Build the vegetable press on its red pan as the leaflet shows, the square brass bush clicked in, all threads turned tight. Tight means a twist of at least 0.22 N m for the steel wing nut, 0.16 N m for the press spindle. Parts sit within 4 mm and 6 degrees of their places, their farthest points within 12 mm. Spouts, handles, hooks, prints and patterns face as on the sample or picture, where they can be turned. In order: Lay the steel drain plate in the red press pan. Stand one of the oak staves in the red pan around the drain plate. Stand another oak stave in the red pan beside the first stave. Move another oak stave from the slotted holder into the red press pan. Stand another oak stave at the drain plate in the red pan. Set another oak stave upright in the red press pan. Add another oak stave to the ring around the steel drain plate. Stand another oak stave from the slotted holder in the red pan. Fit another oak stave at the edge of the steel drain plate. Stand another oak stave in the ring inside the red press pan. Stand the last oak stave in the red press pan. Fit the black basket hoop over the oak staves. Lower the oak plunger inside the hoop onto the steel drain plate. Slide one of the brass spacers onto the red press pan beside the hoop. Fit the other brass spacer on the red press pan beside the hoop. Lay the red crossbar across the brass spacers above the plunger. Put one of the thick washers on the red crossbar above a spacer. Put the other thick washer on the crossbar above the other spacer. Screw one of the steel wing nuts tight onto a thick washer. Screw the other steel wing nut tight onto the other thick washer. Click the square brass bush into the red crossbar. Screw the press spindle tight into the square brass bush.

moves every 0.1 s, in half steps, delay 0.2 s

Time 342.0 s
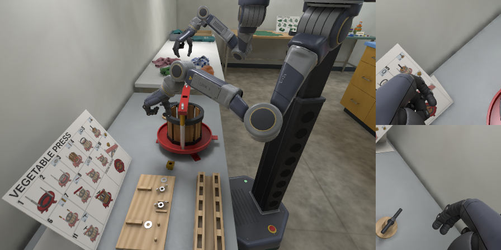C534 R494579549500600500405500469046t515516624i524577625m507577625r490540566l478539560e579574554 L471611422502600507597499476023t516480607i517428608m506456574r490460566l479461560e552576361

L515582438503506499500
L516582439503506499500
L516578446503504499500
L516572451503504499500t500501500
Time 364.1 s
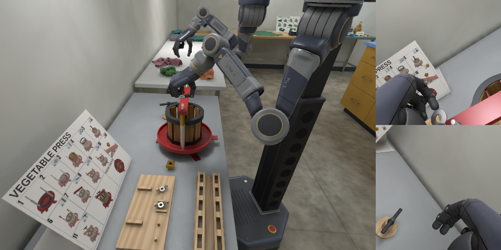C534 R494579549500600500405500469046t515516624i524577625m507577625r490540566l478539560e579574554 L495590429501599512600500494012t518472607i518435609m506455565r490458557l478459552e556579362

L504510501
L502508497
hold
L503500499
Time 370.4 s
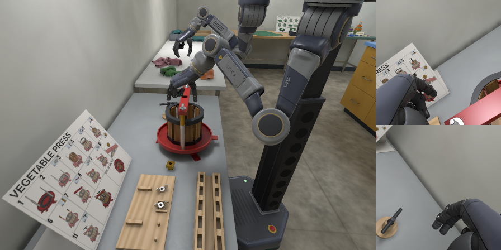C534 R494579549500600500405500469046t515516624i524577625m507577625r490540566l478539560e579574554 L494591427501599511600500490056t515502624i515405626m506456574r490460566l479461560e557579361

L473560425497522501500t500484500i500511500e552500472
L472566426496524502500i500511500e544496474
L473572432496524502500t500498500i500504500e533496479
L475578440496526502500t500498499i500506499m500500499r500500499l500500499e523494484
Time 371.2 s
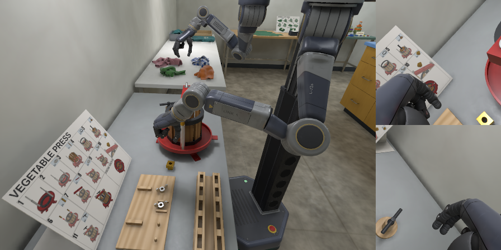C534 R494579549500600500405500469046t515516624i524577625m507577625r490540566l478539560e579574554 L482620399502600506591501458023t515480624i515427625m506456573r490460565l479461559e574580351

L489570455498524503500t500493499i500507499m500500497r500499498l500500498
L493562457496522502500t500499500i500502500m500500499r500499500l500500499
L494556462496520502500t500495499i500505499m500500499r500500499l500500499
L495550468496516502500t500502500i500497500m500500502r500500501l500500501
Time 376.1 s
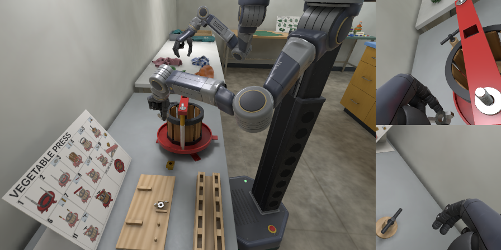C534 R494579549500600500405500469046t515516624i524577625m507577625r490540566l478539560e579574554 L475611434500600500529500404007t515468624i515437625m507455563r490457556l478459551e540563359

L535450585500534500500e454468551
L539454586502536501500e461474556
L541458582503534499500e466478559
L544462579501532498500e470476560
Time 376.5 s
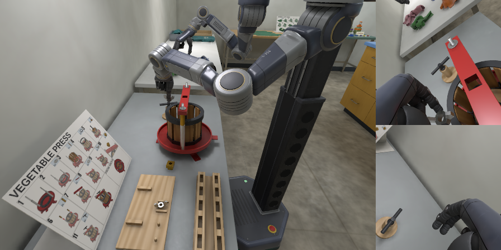C534 R494579549500600500405500469046t515516624i524577625m507577625r490540566l478539560e579574554 L481600453500600500504500400007t515468624i515437625m507455563r490457556l478459551e529556369

L542468571500530500500
L539472564500526500500
L537478556502524501500
L535480549502522501500
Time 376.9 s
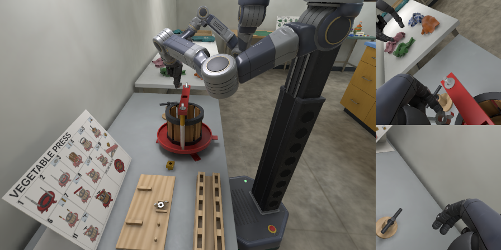C534 R494579549500600500405500469046t515516624i524577625m507577625r490540566l478539560e579574554 L490591472500600500477500403007t515468624i515437625m507455563r490457556l478459551e521550385

L528484540500518500500
L525488535500514500500
L520494525500510500500
L514500514500506500500
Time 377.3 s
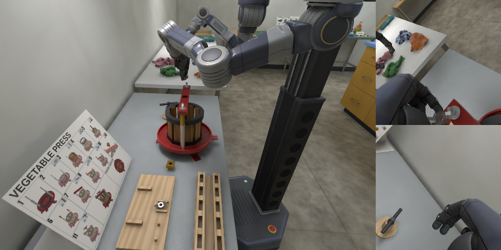C534 R494579549500600500405500469046t515516624i524577625m507577625r490540566l478539560e579574554 L496587482500600500463500407007t515468624i515437625m507455563r490457556l478459551e520548392

L507508504
L504514501502502501500
hold
L503502499500500500500
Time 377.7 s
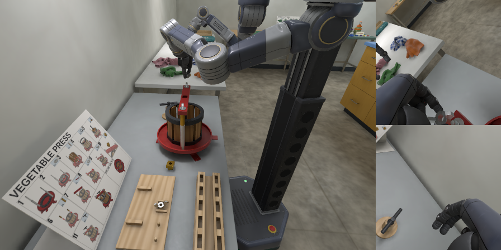C534 R494579549500600500405500469046t515516624i524577625m507577625r490540566l478539560e579574554 L499588486500600500459500409007t515468624i515437625m507455563r490457556l478459551e519547396

hold
hold
L502500497503496499500e498496492
L502502494504492498500e500502488
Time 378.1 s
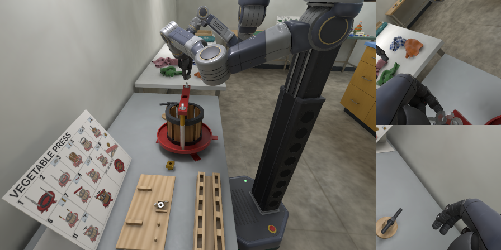C534 R494579549500600500405500469046t515516624i524577625m507577625r490540566l478539560e579574554 L499589487500600500458500409007t515468624i515437625m507455563r490457556l478459551e520548396

L502504494502492497500
L502506497
L503510499
L503516499
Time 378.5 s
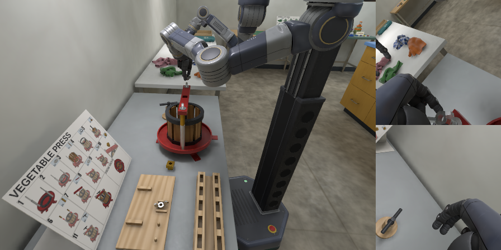C534 R494579549500600500405500469046t515516624i524577625m507577625r490540566l478539560e579574554 L499590486502600502462502408007t515468624i515437625m507455563r490457556l478459551e520549394

L503520499
L502520497
L502522497
L502522497
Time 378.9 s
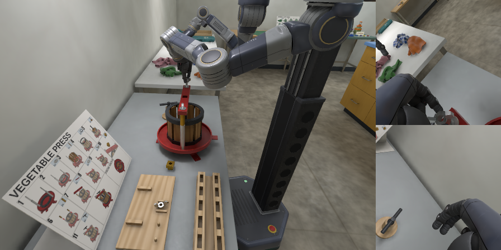C534 R494579549500600500405500469046t515516624i524577625m507577625r490540566l478539560e579574554 L499593486502600502462502407007t515468624i515437625m507455563r490457556l478459551e521550395

L504512498
hold
hold
L504498501498500503500t501490497i502511497
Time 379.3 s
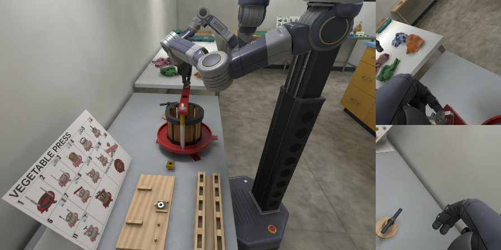C534 R494579549500600500405500469046t515516624i524577625m507577625r490540566l478539560e579574554 L499597486502600502462502407007t515467624i515436625m507455563r490457556l478459551e521552395

L507494500t500497499i500504499
L508490498498500503500t500501500i500499500
L509488497
L513488492t501501500i500498500
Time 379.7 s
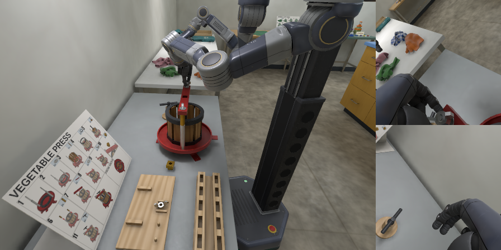C534 R494579549500600500405500469046t515516624i524577625m507577625r490540566l478539560e579574554 L499597486500600501462501407007t515468624i515436625m507455563r490457556l478459551e521552395

L515490484t500499500i500500499
L516494472t500505500i500495500m500500501r500500501
L510498463t500506500m500501505r500502503l500501504e505504467
L498500456t500514500i500488501m500502507r500502506l500501503e504500464
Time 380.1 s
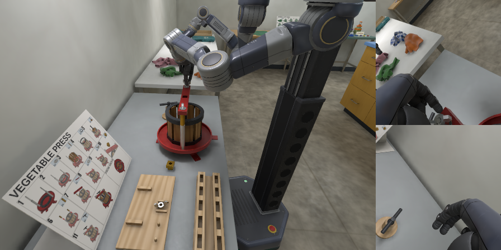C534 R494579549500600500405500469046t515516624i524577625m507577625r490540566l478539560e579574554 L501595485500600500462500407010t515469624i515434625m507455563r490457556l478459551e521552392

L485500454i500492500m500502508r500501504l501503504
L471500464i500495500m500500506l501502503
L460500481m499499504r500500502l501501503
L456500505i500503500m499499503
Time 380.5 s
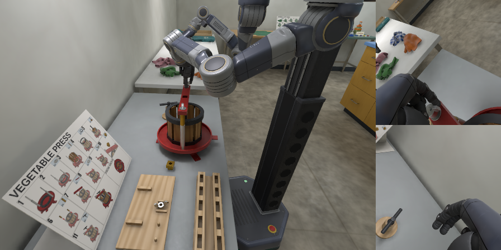C534 R494579549500600500405500469046t515516624i524577625m507577625r490540566l478539560e579574554 L501595476500600500462500407026t515480624i515421626m507457569r490459561l478460555e522553385

L462498525500500500500r500500502l500500502
L478498541i499503499m500500501r500500502l500500502
L498500547r500500502
L523500541r500500502
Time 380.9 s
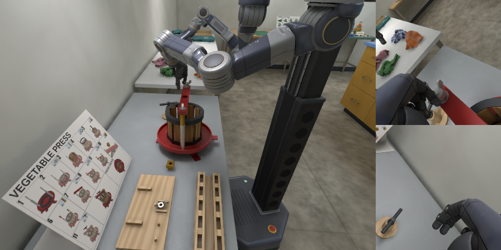C534 R494579549500600500405500469046t515516624i524577625m507577625r490540566l478539560e579574554 L492595476500600500462500408029t515484624i516423626m506456574r490459563l479461558e521551390

L541500529i499496501e500500507
L551500507e503506485
L549498487i500496501e505512470
L538500468e509514461
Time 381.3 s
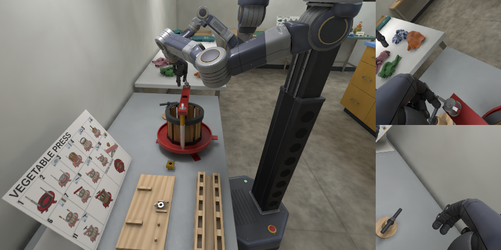C534 R494579549500600500405500469046t515516624i524577625m507577625r490540566l478539560e579574554 L495595485500600500462500407028t515484624i515425625m506456574r490459565l479461559e520550396

L523500455
L500500452
L480500458
L463500473i501504500
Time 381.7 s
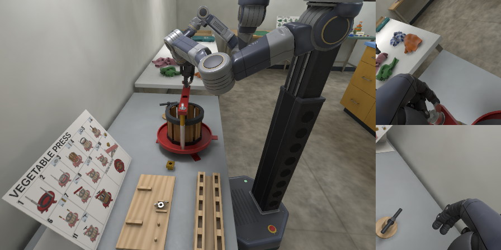C534 R494579549500600500405500469046t515516624i524577625m507577625r490540566l478539560e579574554 L502595480500600500462500407031t515484624i514420626m506456574r490459566l479461559e522552387

L455500492i501505499
L458498516i500506499
L467498531i499505499
L487498542
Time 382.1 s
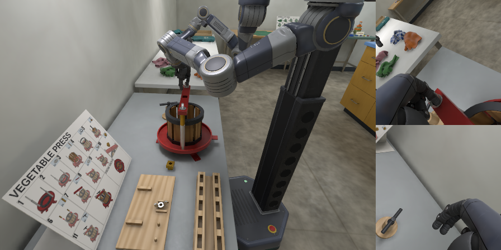C534 R494579549500600500405500469046t515516624i524577625m507577625r490540566l478539560e579574554 L495595474500600500462500408030t515484624i516420626m506456574r490459566l479461559e522552386

L509500544i499500500e493488536
L532500538i499497501
L546500521i499496501
L552500498i499495501
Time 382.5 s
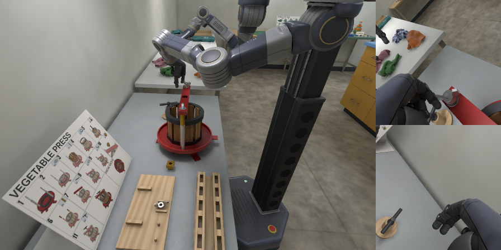C534 R494579549500600500405500469046t515516624i524577625m507577625r490540566l478539560e579574554 L491595482500600500462500407027t515484624i515428624m506456574r490459566l479461559e520549395

L546498478i500496500
L531498460
L513500451
L489500455i501502500e504500469
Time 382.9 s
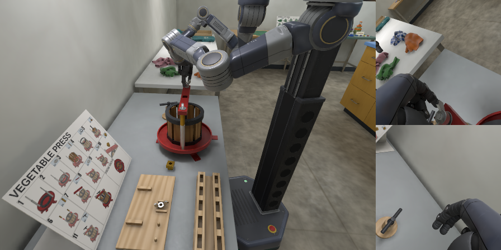C534 R494579549500600500405500469046t515516624i524577625m507577625r490540566l478539560e579574553 L501595483500600500462500407029t515484624i514422626m506456574r490459566l479461559e521552391

L471500464e498492484
L457500481i501504500e493488507
L454500501i501505500e490486527
L463500523i500506500e489484543
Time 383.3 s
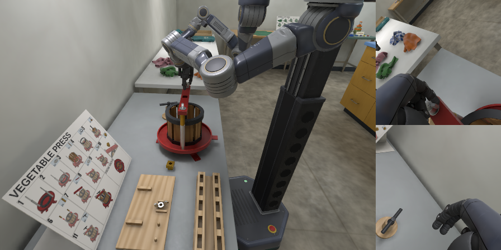C534 R494579549500600500405500469046t515516624i524577625m507577625r490540566l478539560e579574554 L499596475500600500462500407031t515484624i515419625m506456574r490459566l479461559e523553385

L476498540e490484548
L498498547
L517500543
L539500528i499497500
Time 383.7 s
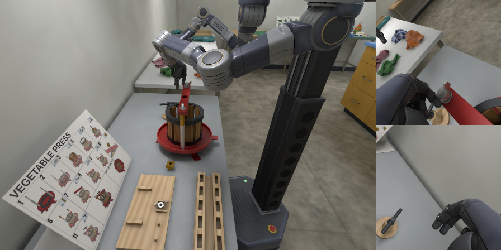C534 R494579549500600500405500469046t515516624i524577625m507577625r490540566l478539560e579574554 L491596479500600500462500408028t515484624i516426626m506456574r490459566l479461559e520549392

L552500512i499496500
L551500488i499495500
L541500467
L523500455i500497500e507508457
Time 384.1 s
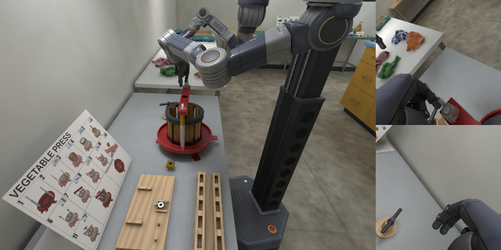C534 R494579549500600500405500469046t515516624i524577625m507577625r490540566l478539560e579574554 L498596485500600500462500407028t515484624i515425625m506456574r490459566l479461559e521552393

L501498451e505500463
L480498458i501502500e503498478
L464500471e498494496
L457500493i501505500
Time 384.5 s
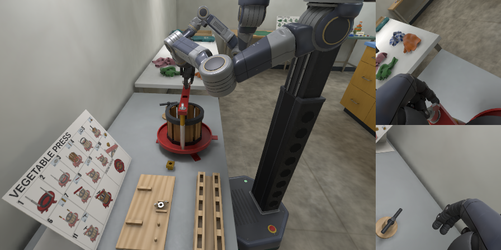C534 R494579549500600500405500469046t515516624i524577625m507577625r490540566l478539560e579574554 L501596476500600500462500407031t515483624i514418625m506456574r490459566l479461559e523553385

L455500514i500506500
L469500532i500505500
L486498543i499503500
L509500544
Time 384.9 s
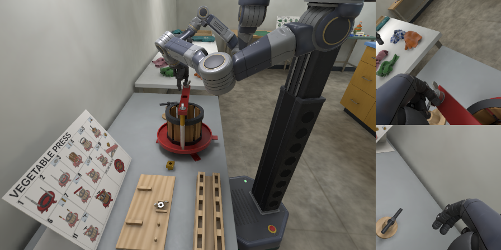C534 R494579549500600500405500469046t515516624i524577625m507577625r490540566l478539560e579574554 L493596475500600500462500408029t515484624i516422626m506456574r490459566l479461559e521551388

L528500538i499498500
L545500523i499496500
L554498502i499495500e504508479
L546498478e505508463
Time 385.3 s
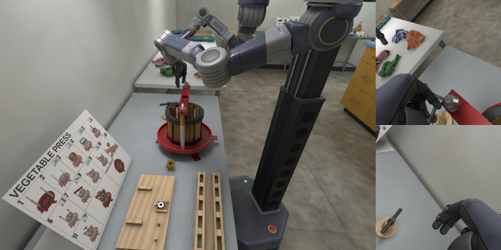C534 R494580549500600500405500469046t515516624i524577625m507577625r490540566l478539560e579574554 L493596484500600500462500407027t515484624i515427625m506456574r490459566l479461559e520550396

L533500462i500497500e509512458
L512502453e509510461
L491500451
L471500464i501503500
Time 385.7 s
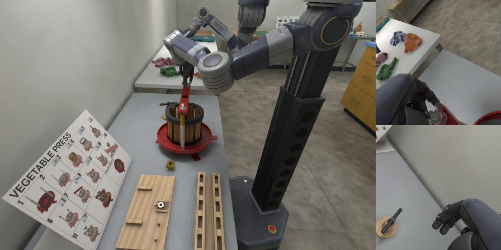C534 R494579549500600500405500469046t515516624i524577625m507577625r490540566l478539560e579574554 L502596481500600500462500407030t515483624i514421625m506456574r490459566l479461559e522552389

L458498480i501505500
L461498498i501507500
L465500510i499509499
L472498510i497510499
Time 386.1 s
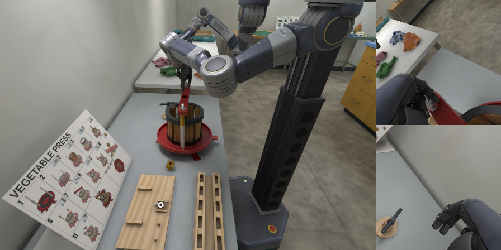C534 R494579549500600500405500469046t515516624i524577625m507577625r490540566l478539560e579574554 L498596474501600500461500408032t515484624i516416626m506456574r490459566l479461559e522552385

Li495510499
L477500502i494509499
Li493510499
hold
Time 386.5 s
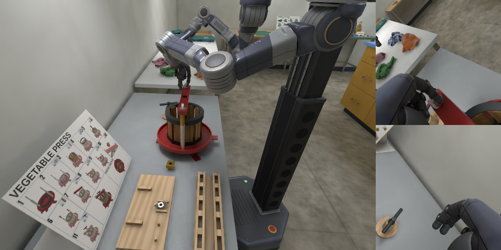C534 R495579549500600500405500469046t515516624i524577625m507577625r490540566l478539560e579574554 L496596475501600500459500409031t515484624i520420626m506456574r490459566l479461559e521551389

L480500501i493510498
L489500495i493510498
L499500490i493510498
L508498491
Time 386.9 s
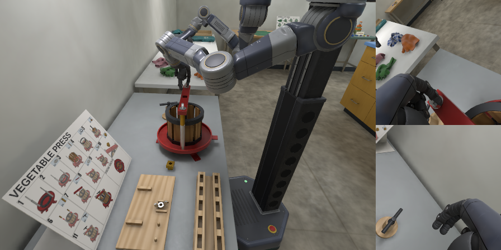C534 R495579549500600500405499469046t515516624i524577625m507577625r490540566l478539560e579574554 L496596476501600500459500409030t515484624i519421626m506456574r490459566l479461559e521551389

L511496495i497511499
L509486497e498490489
L507472497
L504466498i498503499
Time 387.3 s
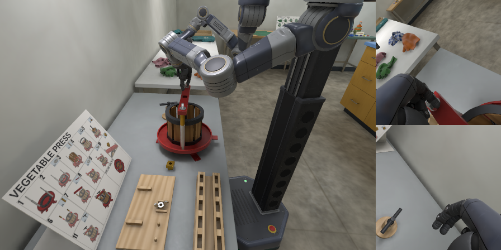C534 R494580549500600499405500469046t515516624i524577625m507577625r490540566l478539560e579574554 L498596475500600500461500408028t515484624i514425625m506457574r490459566l479461559e522553385

L504470501i498498500
L504484501i500494500
L503494499i500493501
hold
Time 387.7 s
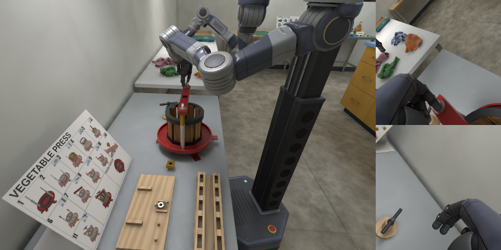C534 R494579549500600500405500469046t515516624i524577625m507577625r490540566l478539560e579574554 L499591474500600500462500407025t515483624i514430625m506457574r490459566l479461559e521550384

Li501497500
L501498498t500503500i500496500
L494494491500496500500t500506500i500494500
L485488483500490500500
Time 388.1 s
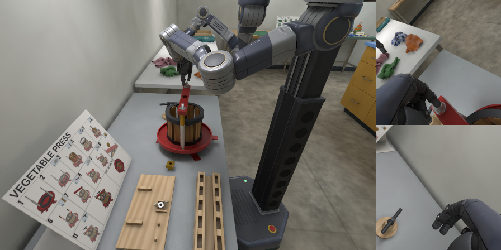C534 R494579549500600500405500469046t515516624i524577625m507577625r490540566l478539560e579574554 L499590475500600500462500407029t515483624i515423625m506456574r490459566l479461559e521550384

L474482471500484500500
L464480457500478500500
L457480445500470500500
L455480437502464501500e511492450
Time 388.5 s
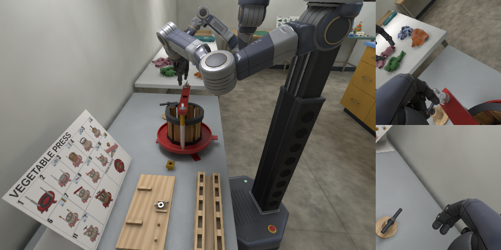C534 R494579549500600500405500469046t515516624i524577625m507577625r490540566l478539560e579574554 L494587470500600500471500404037t515489624i515418626m506456574r490459566l479461559e522549382

L458484434502464501500
L462490434500464500500
L466498435500464500500
L472502434500464500500
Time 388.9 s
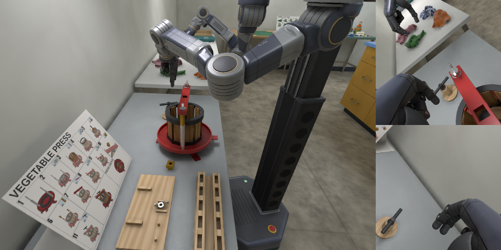C534 R494579549500600500405500469046t515516624i524577625m507577625r490540566l478539560e579574554 L484584457500600501496501400037t515489624i515418626m506456574r490459566l479461559e524548371

L477508432500464500500e529506452
L481514430499464502500e531506453
L486520431499464502500e537512455
L490524431500464500500
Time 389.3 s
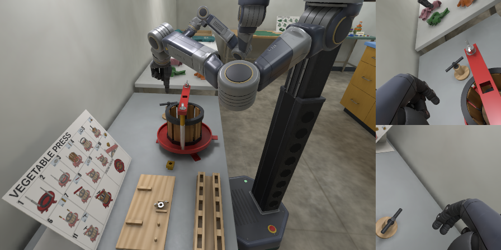C534 R494579549500600500405500469046t515516624i524577625m507577625r490540566l478539560e579574554 L477586441500600500527501404037t515489624i515418626m506456574r490459566l479461559e532550358

L493528431498464499500
L494530429500464500500
L499534430500464500500
L500538431500462500500e549522470
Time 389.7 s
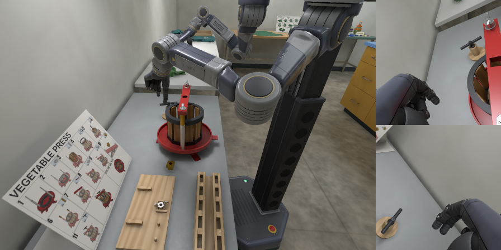C534 R494579549500600500405500469046t515516624i524577625m507577625r490540566l478539560e579574554 L475591427500600500550500413037t515489624i515418626m506456574r490459566l479461559e539553352

L502540432500464500500
L502542432500464500500
L504546433499464502500
L505548431497464501500
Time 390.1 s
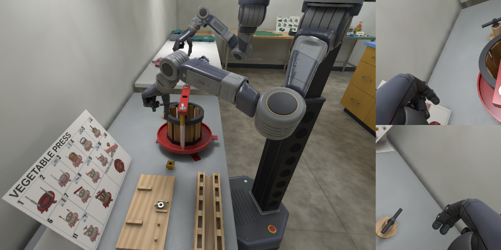C534 R494579549500600500405500469046t515516624i524577625m507577625r490540566l478539560e579574554 L474599412500600501572501430037t515489624i515418626m506456574r490459566l479461559e550559345

L505550434498464499500e548526493
L507552435500464500500e547526498
L507554435500464500500e548532503
L507558435500464500500e544534510
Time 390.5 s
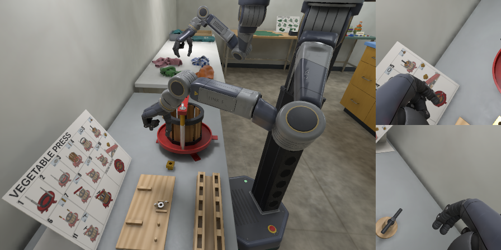C534 R494579549500600500405500469046t515516624i524577625m507577625r490540566l478539560e579574554 L475612396500600500590500455037t515489624i515418626m506456574r490459566l479461559e564567343

L506560437500464500500e541534515
L507562438499464502500e537534520
L508564441497464501500e532532524
L507564442498464499500
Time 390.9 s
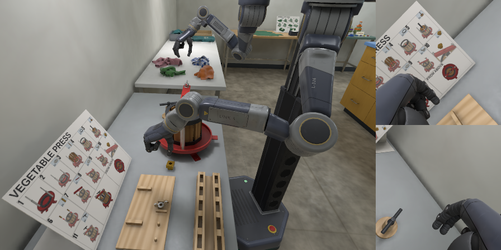C534 R494579549500600500405500469046t515516624i524577625m507577625r490540566l478539560e579574554 L476625382500600501598500482037t515489624i515418626m506456574r490459566l479461559e574575346

L505560448500466500500
L505556453499470502500
L506552458499474502500
L505546463500476500500
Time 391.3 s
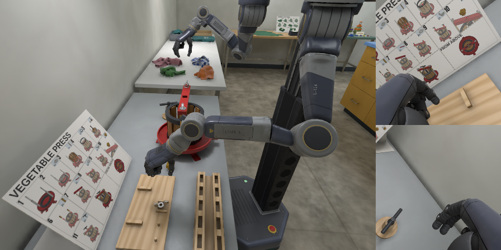C534 R494579549500600500405500469046t515516624i524577625m507577625r490540566l478539560e579574554 L477639371500600500600500507037t515489624i515418626m506456574r490459566l479461559e579581352

L505540470500480500500
L504536476500482500500
L504530479498486499500
L503524485497490501500e497504505
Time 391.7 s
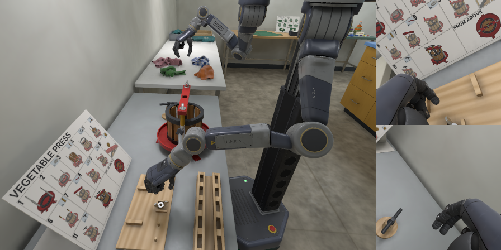C534 R494579549500600500405500469046t515516624i524577625m507577625r490540566l478539560e579574554 L478647364500600500598500521037t515489624i515418626m506456574r490459566l479461559e580584356

L500514488499492502500
L503510492
L503504495500498500500
hold
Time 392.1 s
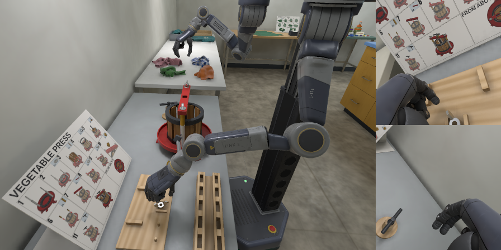C534 R494579549500600500405500469046t515516624i524577625m507577625r490540566l478539560e579574554 L478652361500600500596500528037t515489624i515418626m506456574r490459566l479461559e580585357

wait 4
L502498501
hold
hold
hold
L502516501
L500532500
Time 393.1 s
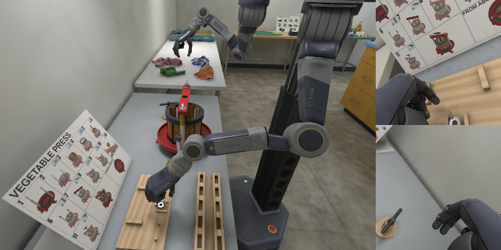C534 R494579549500600500405500469046t515516624i524577625m507577625r490540566l478539560e579574554 L478652361500600500596500529037t515489624i515418626m506456574r490459566l479461559e580585358

L500538500
L500534500t500494500i500504500
L502522501t500493500i500505500
L503508499
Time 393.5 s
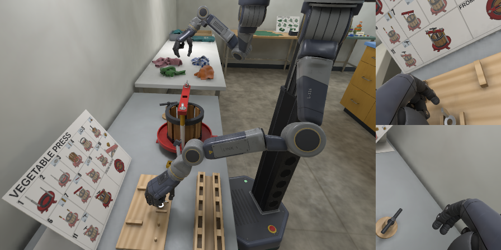C534 R494579549500600500405500469046t515516624i524577625m507577625r490540566l478539560e579574554 L478658361500600500596500529037t515489624i515418626m506456574r490459566l479461559e578586359

Lt500496500i500505500
L501500498t500497500i500506500
L501502498t500501500i500501500
Lt501496499i501505499m500500499
